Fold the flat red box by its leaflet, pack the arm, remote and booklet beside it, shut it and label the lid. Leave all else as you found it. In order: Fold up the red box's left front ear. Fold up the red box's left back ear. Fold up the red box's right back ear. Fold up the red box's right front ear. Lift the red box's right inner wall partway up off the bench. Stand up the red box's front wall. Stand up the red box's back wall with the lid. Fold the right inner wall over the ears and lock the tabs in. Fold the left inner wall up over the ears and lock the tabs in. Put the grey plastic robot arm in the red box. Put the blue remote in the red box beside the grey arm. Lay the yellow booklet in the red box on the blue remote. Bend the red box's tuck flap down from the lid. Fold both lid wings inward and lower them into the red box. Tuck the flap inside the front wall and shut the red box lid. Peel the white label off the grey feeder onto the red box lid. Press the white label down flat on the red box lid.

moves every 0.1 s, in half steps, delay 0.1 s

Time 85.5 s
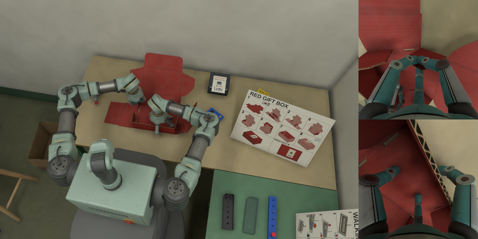C561 R480848437500600502406501465085t500449647i544526647m456525646e539777401 L449832468503599517464485592000t500507646i505498646m489498646e382768430

L504496533
L503498521
hold
Rt500498501i499499500
hold
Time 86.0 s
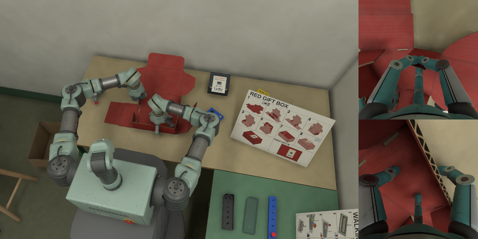C561 R480848437499600502406500465085t500449646i544526647m456525646e540777401 L449832473502599514464488593000t500507646i505498646m490497646e387767431

hold
L498498501t500491494i487507491m515506491
L499498503t500503498i500500497m504499496
L497498503t500515500i514491500m491492499
L498498505i519488501m486489500
L498500505498500501500t500517502i519488502m485489501
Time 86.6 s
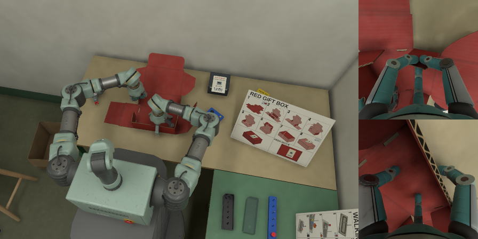C561 R480848437500600502406500465085t500449647i544525647m456525646e540777401 L449832473502599514464487593012t500516645i511494645m487493645e387767431

Ri499499501 L496500506i510494501m491494501
Rm492504501 L498500505t500505501m497498501
Ri499499500 L498500505
L497500503
L496496502
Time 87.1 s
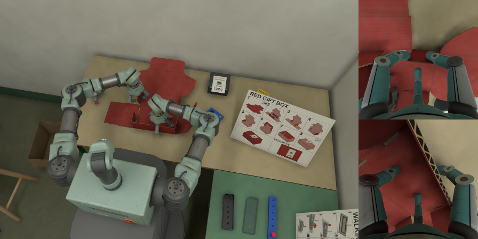C561 R480848437500600502406500465085t500449647i544525647m456525646e540777401 L449832474502599513464488593040t500528647i525486646m475485647e387767431

L496476491
L492452477
L474438468
L450440463
L420454464
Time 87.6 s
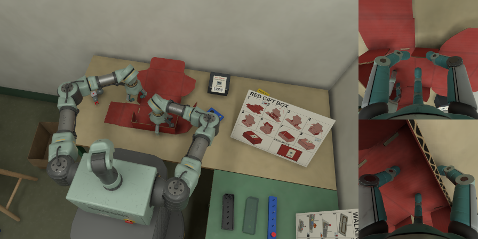C561 R480848437500600502406500465085t500450647i543525647m456526646e540777401 L446824471502599514464488593040t500528647i525486646m476485647e384763431

Rm492503501 L402466468
L404478473
L420484479
L452492487
hold
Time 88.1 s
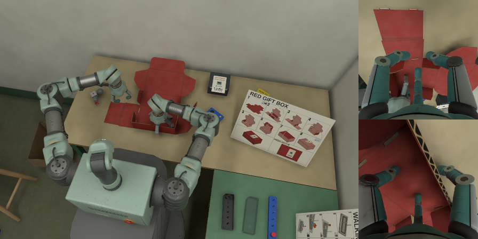C561 R480848437500600502406500465085t500449647i544525647m456525646e540777401 L428818465502599514464488593040t500528647i525486646m476485647e365759426

Ri500501500 L495498498
L500498500
Rt500498501
hold
Rm491503501 Lt500509500i496502501m493496501
Lt500512502m491496502
Lt500512502m491495502
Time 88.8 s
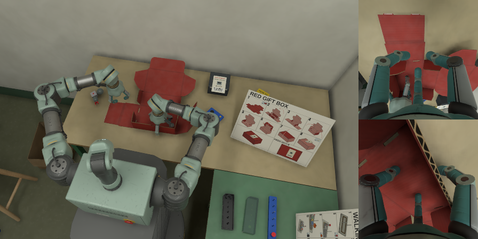C561 R480848437500600502406501465085t500449647i544526647m456525646e539777401 L426818464502599514464488593042t500529647i524486646m475485647e362758425

Lt500512501i496502501m491495501
Lt500512501i496502501m491495501
Rt500498500 Lt500512500i496503500m491495501
Ri499499500 Lt500512500i494503499m491495501
Lt500513499i495503499m491495500
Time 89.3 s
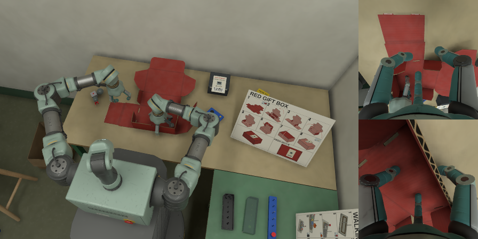C561 R480848437500600502406501465085t500449647i544526647m456525646e539777401 L426818464502599514464488593062t500549649i518489648m460477649e363758425

Rt500499500 Lt500512499m491495500
Lt500512498m491495499
Lt500512498m491495499
Ri499500500 Lt500512497m491495499
Rt500499501 Lt500512496m491495498
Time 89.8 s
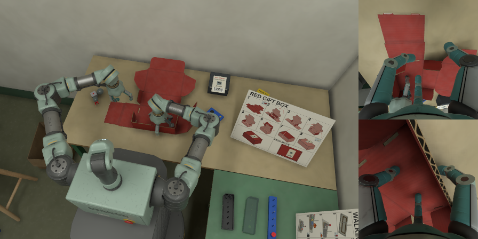C561 R480848437499600502406500465085t500449646i544525647m456525646e540777401 L426818464502599514464488593080t500568647i513492647m447470649e363758425

Lt500512496m491495498
L500500500498502495500t500512495m491495497
Rm491503502 L502504499488506473500t500512495m491495497
L503510501477512449500t500511495m491495497
L503512501470516430500t500508496m492495496
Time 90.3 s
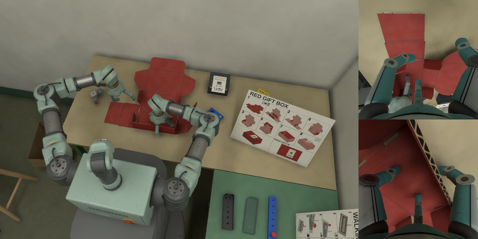C561 R480848437499600502406500465085t500450647i544525646m456525647e540777401 L427818464506599512465491593103t500587641i513492647m434462646e361759425

L503514501469518422500t500506497m492495496
L504514500467518418500t500505498m492495496
Rm491504501 L507516501467518418500m492495496
L512520503468516420500t500504498m492495495
L518526505470516424500t500504498m492495495
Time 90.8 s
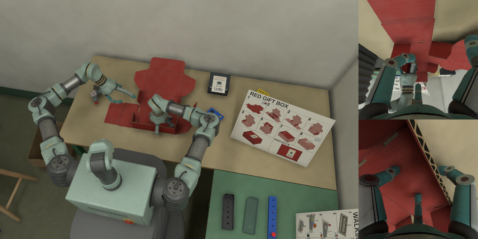C561 R480848437499600503406500465085t500449647i544525646m456525647e540777401 L429821463560578483486532594121t500598636i513492647m421454640e352778417

Rm491504500 L527534505478512442500t500504498m492496495
L536538508485508463500t500503498m492496494
L540538510494504481500t500503498m493496495
L542538510t500503498m495497496
Ri499499501 L540538510t500503498m496498497
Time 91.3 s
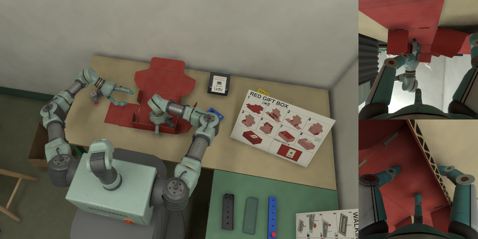C561 R480848437500600502406500465085t500449647i544525646m456525647e540777401 L435827464580551469505546589132t500603633i513492647m410448633e360788419

L540538510t500503498m497498497
L538536511
Rm491504501 L535534508t500502498m498498498
Ri499499500 L525522506t500502498
Lt500502498m498499498
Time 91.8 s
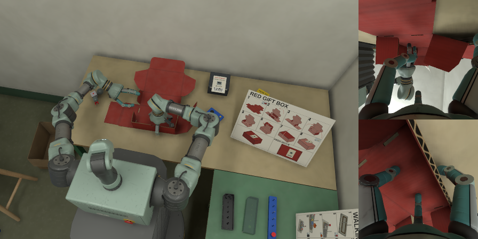C561 R480848437500600502406500465085t500449647i544525647m456525646e540777401 L443835467581550469506546589138t500608630i513492647m407446630e370792421

Lt500502498m498499498
Lt500503498
Lt500502498
Rt500499500i499500499 Lm498499498
hold
Lm498499498
hold
Lm498499498
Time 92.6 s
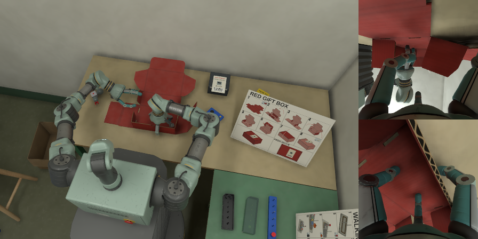C561 R480848437499600502406500465085t500449646i544525646m456525646e540777401 L445836467581550469506546589142t500612626i513492647m404445628e372792421

Lm498499498
Ri500500501
Lm498499498
Rt500500501 Lm498499498
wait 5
Rm490503501
Rt500499501i498500500
hold
Ri498499500
hold
hold
Rt500499500
hold
hold
hold
hold
Ri500500499
hold
hold
hold
Ri500499501
hold
hold
hold
hold
Ri498500501
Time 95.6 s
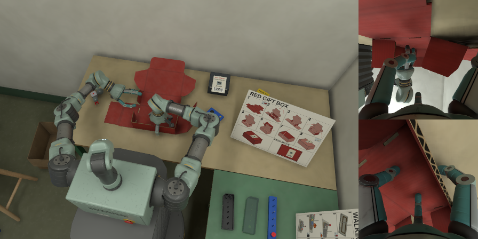C561 R480848437499600502406500465085t500449646i544525647m456525647e540777401 L444836467581550469506546589142t500612626i513492647m404444628e372792421

Ri498500500
hold
hold
hold
Rm491503501
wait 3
L523504496501502502500
L542508492503506501500
Rt500500501 L557510485506514504500
Ri500499500 L549508482512524503500
L520504477517532503500
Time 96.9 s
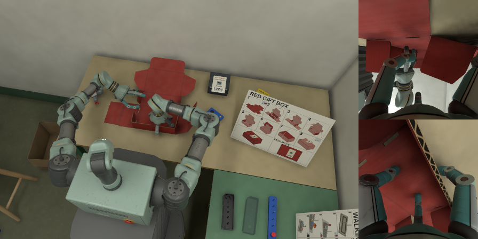C561 R480848437500600502406500465085t500450647i543525647m456525647e540777401 L452838465578552465512543590142t500612626i513492647m404444628e378792423

L489502476521538502500
L471500476524540495500
L466504478526540490500t500499502
L466508478529538487500t500498502
Ri500501500 L466510478531536486500
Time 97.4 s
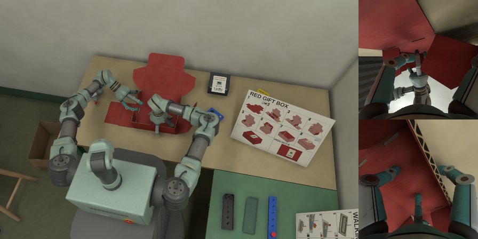C561 R480848437500600502406501465085t500450647i544525647m456525647e540777401 L447839461570557456534528590142t500613626i513492647m404444628e379789425

L471508476534532489500t500496503
L475508474537528494500t500495503
L480506476540524501500
L483506477543520507500t500495504
Ri499500501 L485506481544516511500t500496503
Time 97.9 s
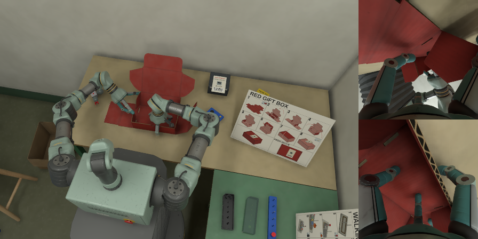C561 R480848437500600502406501465085t500450647i544526646m456525647e540777401 L441841457563565458552503585141t500609628i513492647m404444628e371789423

Rt500499500 L486506484545514512500
L490508487548510513500t500497502
Ri498499500 L493508490547504512500
L502512490541496508500t500497503
Rm491504501 L510516489534490502500m499499499
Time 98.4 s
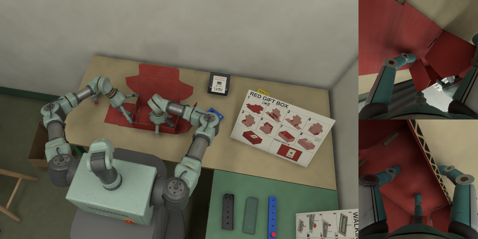C561 R480848437499600502406500465086t500449646i544526647m456525647e540777401 L438844456555581478558482579140t500606631i513492647m402444627e359787418

L512522492524490500500t500497502m501499500
L510524493t500496503
L507524497t500496503m500502501
L507528497t500495504i503499501m499504501
L507524497i507496502m498505500
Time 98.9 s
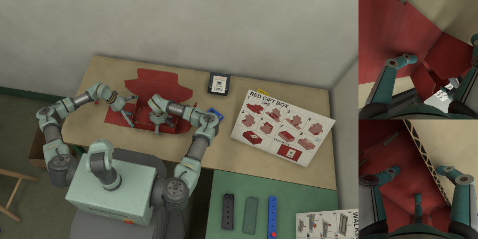C561 R480848437499600502406500465085t500449646i543525647m456525647e540777401 L439847455556583492554472579136t500605632i508495644m403442626e354789414

hold
Rt500500501i499499500 L508520494
Ri499499499
hold
Ri501500500
Lt500507495i511496505m498496497
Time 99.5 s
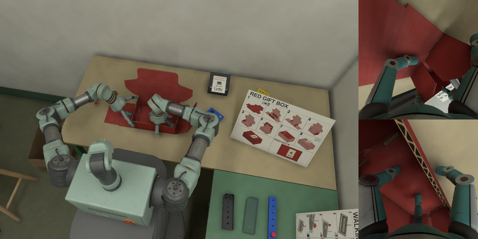C561 R480848438500600503406501465084t500449647i542524646m456525647e540777401 L439847456555583492555471579132t500604633i506495643m403446628e354790414

Lt500505496i515495506m499495497
Lt500505496i515496506m499494497
Lt500504496m499497498
Ri500501500 Li516496506m499501500
Lt500503497m499505502
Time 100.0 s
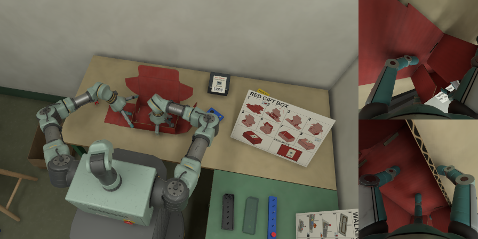C561 R480848438500600503406501465085t500450647i544525647m456525647e540777401 L439847455554584492554472579141t500611627i506496643m401439623e354790415

Lt500503498i516497506m497508501
hold
Li509494505m499501500
Li512491506m499500499
Lm499499499
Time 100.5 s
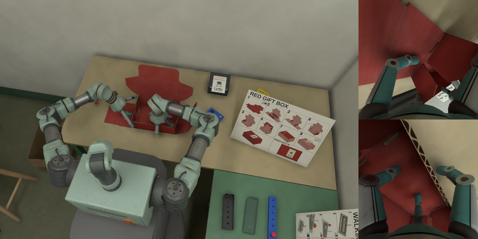C561 R480848438500600503406501465085t500449647i544526647m456525647e540777401 L438847455555583491555472579142t500615625i506497643m400442624e354790415

Rt500500499 Li513491506
Rt500500499 Li514492506m500501500
Rm490504501 Li514494506m501503502
R502518495t500500501i500499500
R500492496
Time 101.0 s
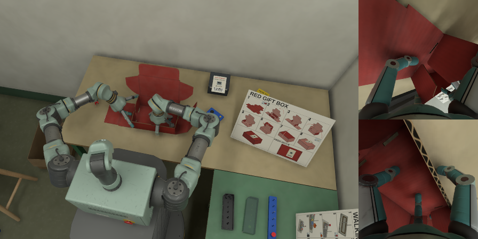C561 R480848438499600503406500465085t500449646i544526647m456525646e540777401 L438848456554584492555472579142t500615625i506495643m402442625e354789415

R500460496
R501422497
R501392497m504498499
R506382495500498500500m508497499
R516384493501494502500m508497499
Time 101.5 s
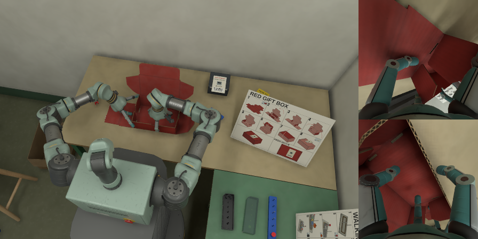C561 R480833437500600501406500465088t500449647i544525647m452527647e541767402 L439848456554584492555472579141t500615624i505496643m402443626e354789415

R543394487505482506500
R570404481510468513500m502499500
R596418474515458518500
R608424473515452519500
R614430470516448521500
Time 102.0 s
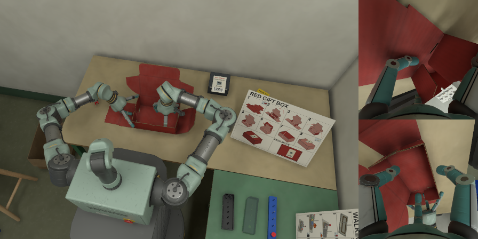C561 R494813434490599507417496445085t500449647i544525647m456526647e559756392 L439848456554584492555472579141t500615624i505496643m402443626e354789415

R615436474516446521500
R620448483517446523500
R623464495519444522500
R621484511519444522500
R617502521519446522500
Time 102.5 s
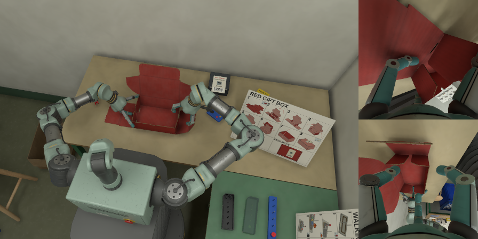C561 R516803431472595512443493418085t500449647i544525647m456525647e577754374 L439848456554584492555472579141t500615624i505496643m402443626e354789415

R613516532519446522500
R609522536518450520500
R595522534515456518500
R576518527513464514500
R545512517509476509500
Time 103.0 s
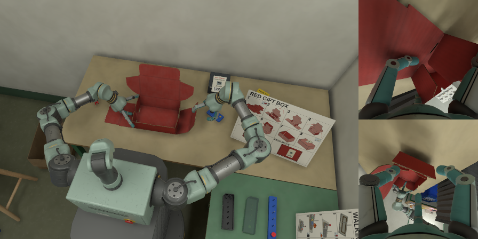C561 R538806437454588509476498403085t500449647i544525647m456525647e584758364 L439848456554584492555472579141t500615624i505496643m402443626e354789415

hold
hold
hold
hold
Rt500511500i493496500m507496500
Rt500504502i495498501m506496500
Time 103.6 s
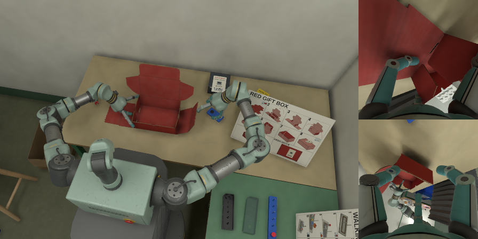C561 R542807439450586508484500401085t500449647i544525647m456525647e583759365 L439848456554584492555472579141t500615624i505496643m402443626e354789415

Rt500511500i495498501m506497501
Rt500516497i496498502m505497501
Ri495497501m505497501
Rt500515495i494497500m506496500
Rt500515494i494496500m506496500
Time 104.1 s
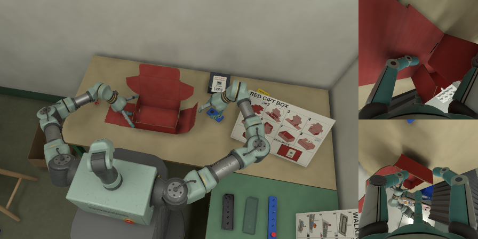C561 R542807439450586508484500401058t500470645i536521648m465520648e583759365 L439848456554584492555472579141t500615624i505496643m402443626e354789415

Rt500514494i494496500m506496500
Rt500513494i494496500m506497500
Rt500511495i494497500m506497500
Rt500510495i494497499m506497499
Rt500509496i494497499
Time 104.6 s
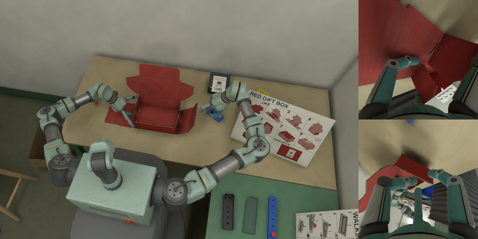C561 R542807439450586508484500401031t500491636i527516648m474515647e583759365 L439848456554584492555472579141t500615624i505496643m402443626e354789415

Rt500508496i494496499
Rt500508496i494497499
Rt500508496i495497499 Lt500488510m501502502
Rt500507496 Lt500486512i515494506m502502503
Rt500507496 Li515495506m503503503
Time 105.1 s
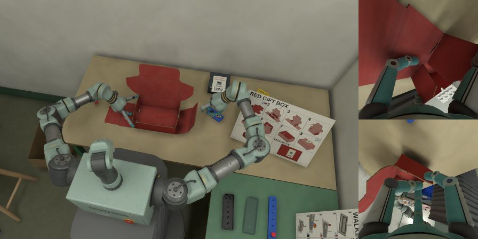C561 R542807439450586508484500401019t500504630i519511647m477513647e583759365 L439848456554584492555472579139t500612627i505496643m401442625e354789415

Rt500507495 Li516496506m502504503
Rt500509489 Lt500494504i516497506m501505503
Rt500509492 Li517498506m500505502
Rt500508492
Rt500508492
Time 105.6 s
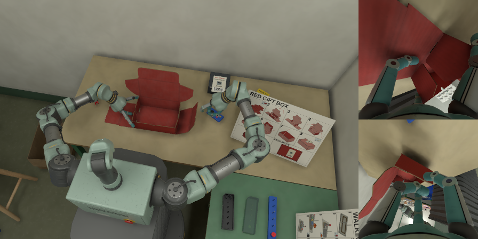C561 R542807439450586508484500401027t500517619i518511646m477513647e583759365 L439847456555583492554471579133t500605633i506496643m403444627e354790414

Rt500507491
Rt500506492
Rt500504494
Rt500502495
hold
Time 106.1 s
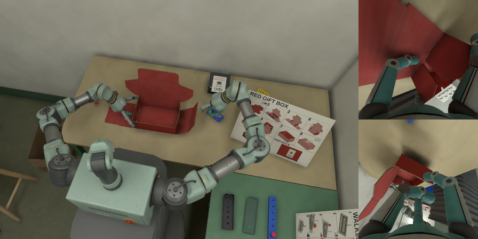C561 R542807439450586508484500401033t500526608i518511646m477513647e583759365 L439847455555583492554471579133t500605633i506497643m403445628e354790414

Rt500501497
R500502500t500501494
R493524503t500501495
R485550505501500502500t500501497
R482570504500500504500t500501500
R477576504502500508500t500501501
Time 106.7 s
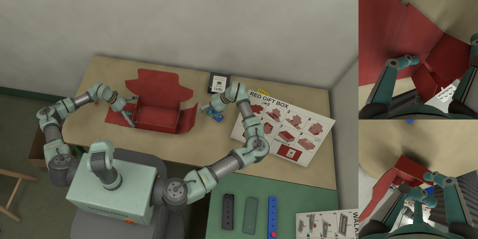C561 R541812440450586508484500401034t500528600i518511646m477513647e582763365 L439847455555583492554471579133t500605633i506497643m403445628e354790414

R463564506502500510500t500500502
R441548510504500514500
R422524512503500516500t500500501
R412508514502500519500
R409498513503500516500
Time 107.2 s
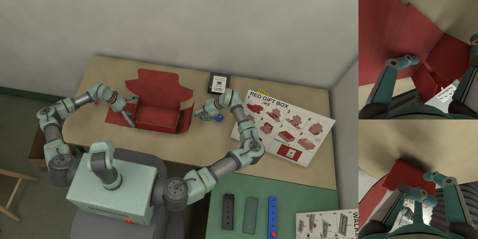C561 R530823441443581510484500401034t500528602i518511646m477513647e580771368 L439847455555583492555471579133t500605633i506497643m403445628e354790414

R409496513502500514500
R407498514
R410502515501500502500
R426516512499500489500m499500501
R446528507495500476500m498500501
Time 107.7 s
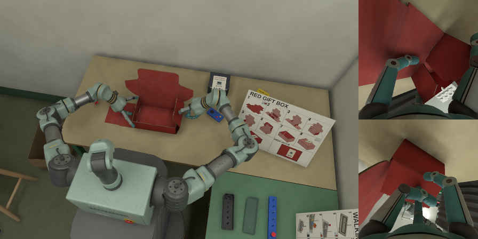C561 R510823445437577510484500401034t500528602i518511646m477513646e574775375 L439847455555583492555471579133t500605633i506497643m403445628e354790414

R469532505495500465500
R481528502493500457500
R489524501493500455500m499501501e462454551
R491522500492500453500m500501501e454454554
R494522501492500453500m501502501
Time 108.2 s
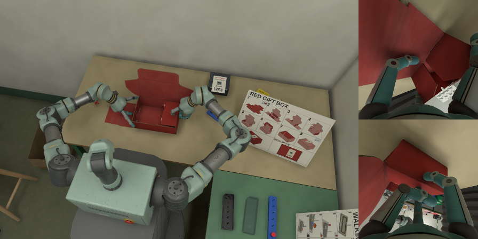C561 R505829445456590507484500401035t500528602i518511646m476513647e569770382 L439847455555583492555471579133t500605633i506497643m403445628e354790414

R494520501493500451500m502502500
R496520500493502451500m504502499
R496518500494502454500m505501498
R499512498496500467500m506500497
Rm504498498
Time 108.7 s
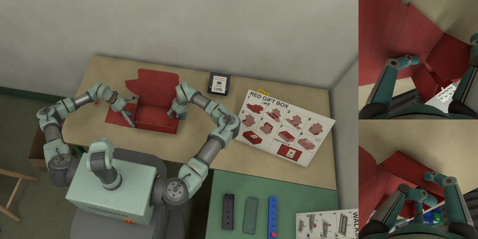C561 R504833445489599502484500401035t500528602i519510647m478515647e557762393 L439847455555583492555471579132t500605633i506497643m403446628e354790414

R504502498499500494500i498500500m502497499
Ri499500500m501496500
Rm500495501
Rm500496502
Ri494496500m504498501
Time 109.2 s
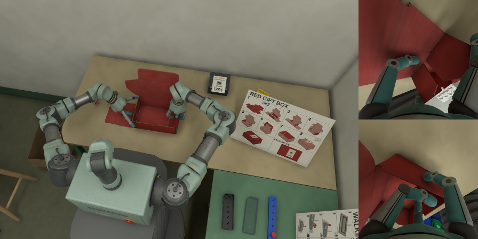C561 R504834445497600501484500401034t500528602i518510647m477512646e554760395 L439848455555583492555471579132t500605633i506497643m403446628e354790414

Rm507499501
Ri494496500m509501501
Ri493497500m510503501
Ri493497500m511505501
Ri491497499m513504499
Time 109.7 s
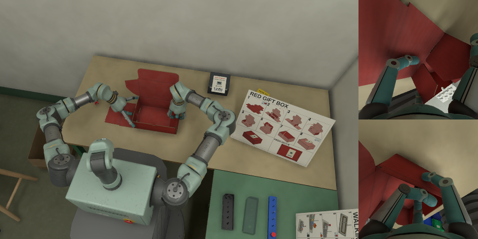C561 R505834445497600501484500401030t500528602i515508648m479511650e554760395 L439848455555583492555471579132t500605633i506497643m403446628e354790414

Ri491497497m511502498
Rm509500497
Ri491498497
hold
hold
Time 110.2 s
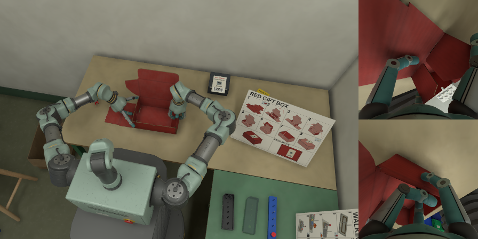C561 R505834445497600501484500401027t500528602i514507649m483513651e554760395 L439848455555583492555471579132t500604633i506497643m403446628e354790414

hold
Ri489494494m512490494
Ri488494494
hold
Ri488498495m511496496
Rm510498496
hold
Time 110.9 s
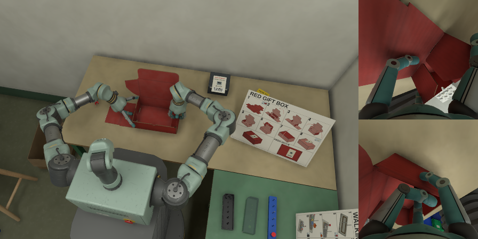C561 R505834445497600501484500401025t500528602i514504649m483508650e554760395 L439848455555583492554471579132t500605633i506498643m403446628e354790414

hold
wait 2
R500502500502500508500
R503506501502500514500
R503512501504500518500
R503516501503500516500
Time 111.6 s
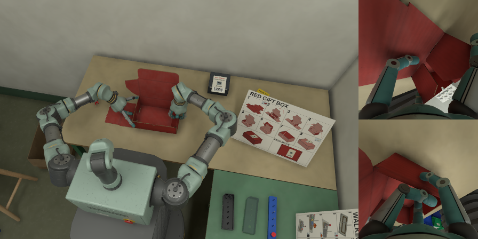C561 R505834445492600501484500401024t500528602i513504648m484509649e556761394 L439848455555583492554471579132t500605633i506498643m403446628e354790414

R500522500
R500524500
R498528501499500498500
R498530501498500492500t500499502
R497532499498500490500t500499505
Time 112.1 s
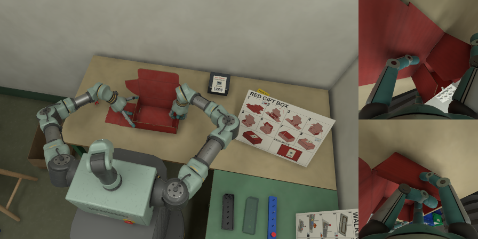C561 R505836445487599502483500401025t500529600i514504648m484509649e558764392 L439848455555583492554471579132t500605633i506498643m403446628e354790414

R497532499499498487500t500498509
R497532497497500488500t500496513
R496532495497500488500t500493518
R496532495498500490500
R496532495498498492500
